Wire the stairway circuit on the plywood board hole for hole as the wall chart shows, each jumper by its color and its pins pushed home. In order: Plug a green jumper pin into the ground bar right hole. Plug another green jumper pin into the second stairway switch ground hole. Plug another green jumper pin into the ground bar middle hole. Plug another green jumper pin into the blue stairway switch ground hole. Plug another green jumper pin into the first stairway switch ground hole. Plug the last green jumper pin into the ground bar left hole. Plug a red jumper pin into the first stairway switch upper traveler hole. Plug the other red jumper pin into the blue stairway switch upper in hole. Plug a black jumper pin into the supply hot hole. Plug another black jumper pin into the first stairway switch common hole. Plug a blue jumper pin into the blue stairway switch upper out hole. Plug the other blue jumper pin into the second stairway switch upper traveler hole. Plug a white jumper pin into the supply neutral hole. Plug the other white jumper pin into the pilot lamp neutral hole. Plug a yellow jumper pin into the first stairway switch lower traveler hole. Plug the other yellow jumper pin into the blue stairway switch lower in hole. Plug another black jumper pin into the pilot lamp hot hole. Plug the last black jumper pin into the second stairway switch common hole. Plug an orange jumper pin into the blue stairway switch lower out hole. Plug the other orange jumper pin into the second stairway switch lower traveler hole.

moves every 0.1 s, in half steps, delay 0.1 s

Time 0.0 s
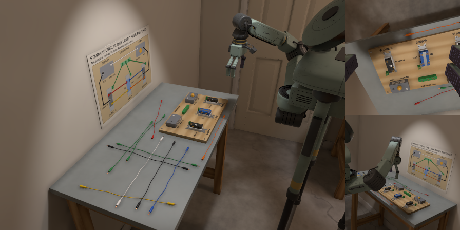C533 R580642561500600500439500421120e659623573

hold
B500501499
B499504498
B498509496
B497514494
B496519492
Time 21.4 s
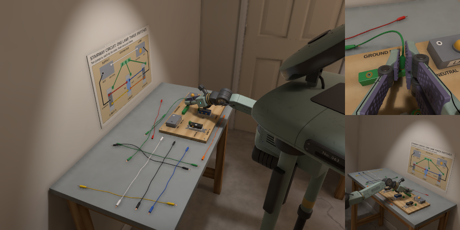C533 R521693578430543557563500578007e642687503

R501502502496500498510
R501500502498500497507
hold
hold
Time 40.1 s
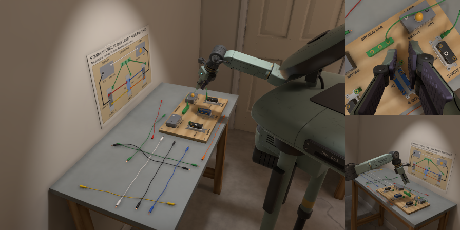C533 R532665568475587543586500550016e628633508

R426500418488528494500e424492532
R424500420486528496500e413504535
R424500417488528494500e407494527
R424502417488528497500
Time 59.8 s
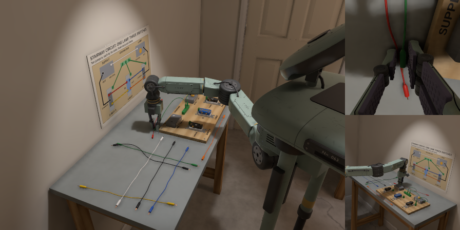C533 R476705537500600500597500476016e564648519

hold
R502504503500500500500
hold
hold
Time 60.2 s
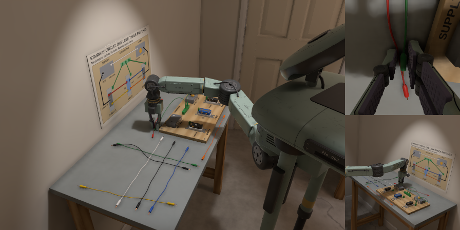C533 R476705538500600500597500476016e564648519

hold
hold
hold
hold
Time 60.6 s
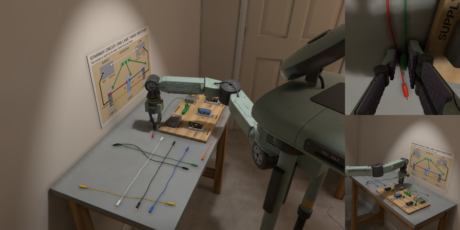C533 R476705538500600500597500476016e564648519

hold
hold
hold
R498504501500500500483
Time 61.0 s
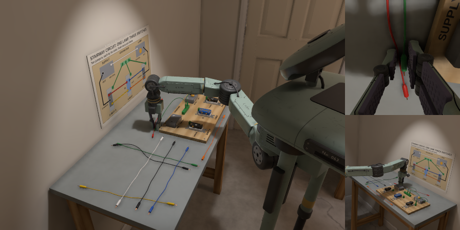C533 R476705538500600500597500476016e564648519

hold
hold
hold
R502504499
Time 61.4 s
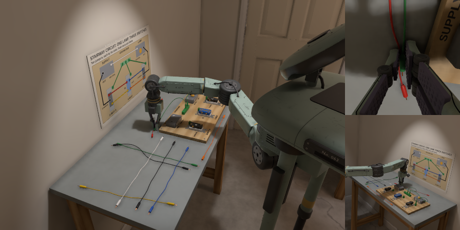C533 R475705538499600500597501476008e564648519

hold
hold
hold
R502502499
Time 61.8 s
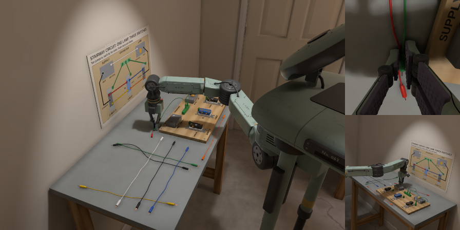C533 R476705538499600500597501476007e564648519

R502494499
R502482499
R500464500
R500454500
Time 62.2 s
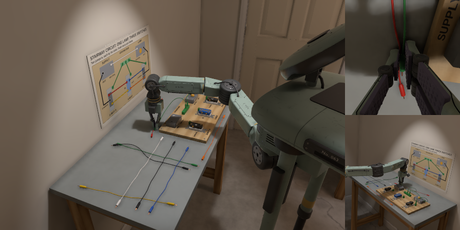C533 R476703538500600500597500476007e564646518

R499458498
R499472498
R498484501
hold
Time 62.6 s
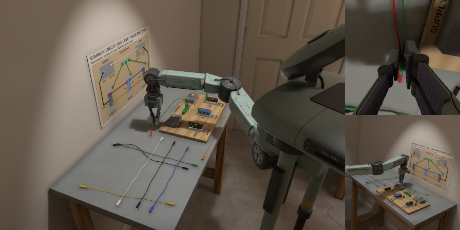C533 R476695538500600500597500476007e563643517

hold
hold
hold
hold
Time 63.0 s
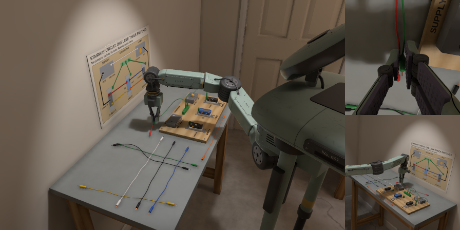C533 R476695538500600500597500476007e563643517

hold
hold
hold
hold
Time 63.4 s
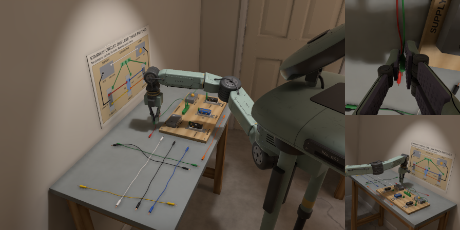C533 R476695538500600500597500476007e563643517

R502490503503496498500
R507478509506494498500
R512460516512488499500
R519444524517482499500
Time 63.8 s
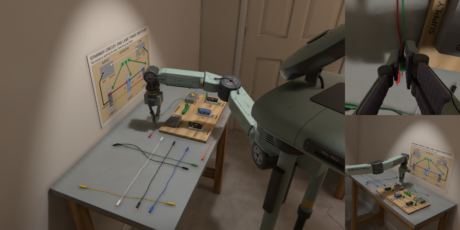C533 R477692539501600503598500479007e564640517

R525430531523478497500
R530426538525476496500
R536430546526474497500
R539434553526472500500
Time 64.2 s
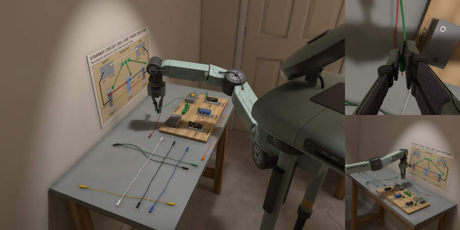C533 R482677546501598519600500496007e570631515

R543442558525472503500e558486505
R549446563527472502500e564502511
R551452564525474503500e569506510
R549452566527474505500e569516510
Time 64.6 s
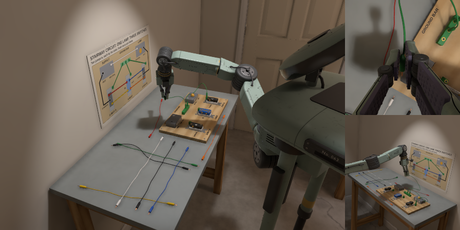C533 R492665559493593537599500517007e583629516

R549450566526474507500e572516507
R551452564526474507500e578512502
R554462556525472509500
R556480542523472510500
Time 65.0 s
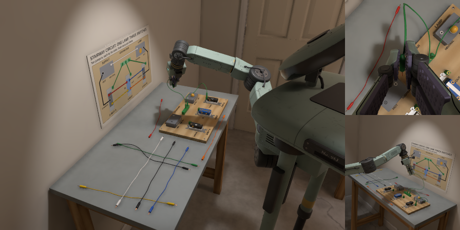C533 R501656571482585550594500533007e595631517

R562504530523474513500
R568524518523474513500
R571542506522472515500
R569554497522472515500
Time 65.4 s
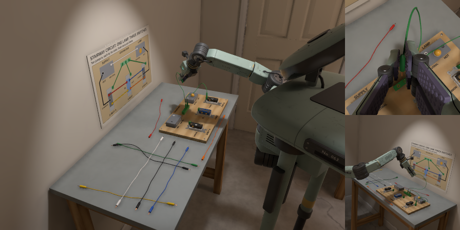C533 R516656577463572559585500553007e624643514

R564562491520472515500
R559568487518472516500
R549572484516474518500
R538572483515478516500
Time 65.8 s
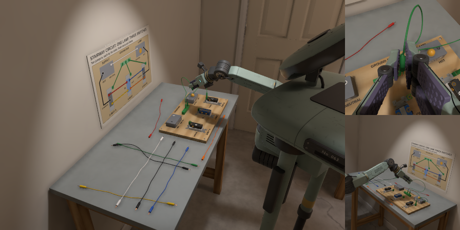C533 R529670575443557559572500569007e645666504

R529568485513482513500
R520560490507486509500
R513550494504490505500
R506536498
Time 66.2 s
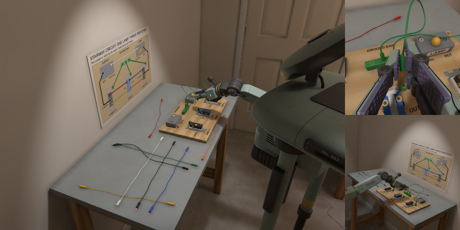C533 R534683573432547556563500577007e652682496

R502524499
R500514500500500500500
R500508500
hold
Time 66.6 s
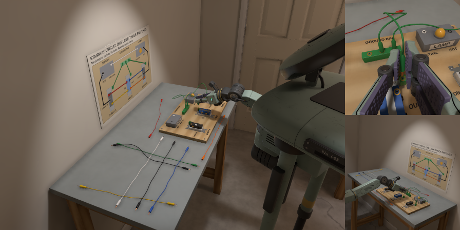C533 R535688572431546555562500578007e652684495

hold
hold
hold
hold
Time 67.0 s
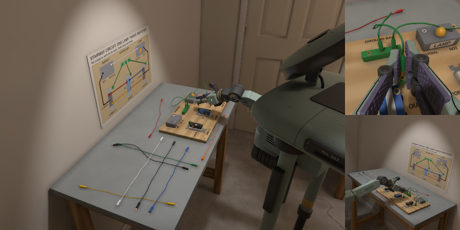C533 R535688572431546555562500578007e652684495

hold
hold
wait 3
R503504500
R503508500
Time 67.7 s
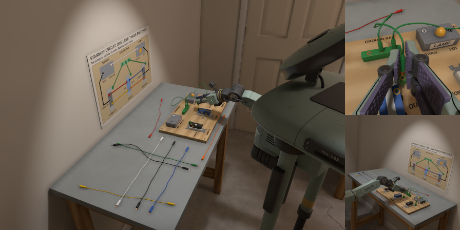C533 R535688572431546555562500578007e653684494

R501510502
R497512502
R497510502
R497508502
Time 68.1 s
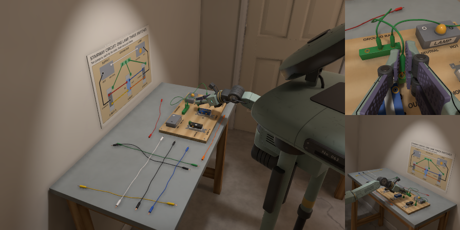C533 R535690573431546555562500578007e652686494

R498506501
R498506501
hold
hold
R502506499
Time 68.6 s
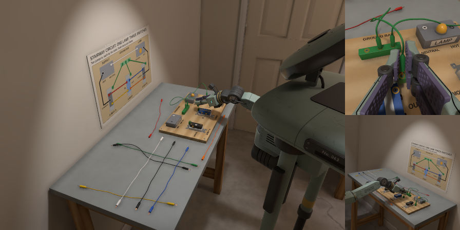C533 R535690573431546555562500578007e652686494

R505504496
R506502495
R508502494
R509502493
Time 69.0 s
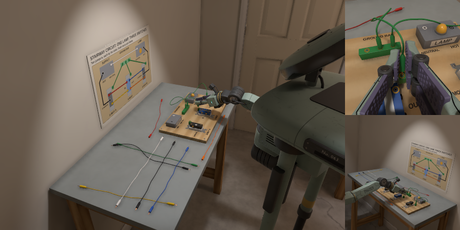C533 R535690573430545556562500578007e653687493

R509504493
R509506493
R507508492
R505510493
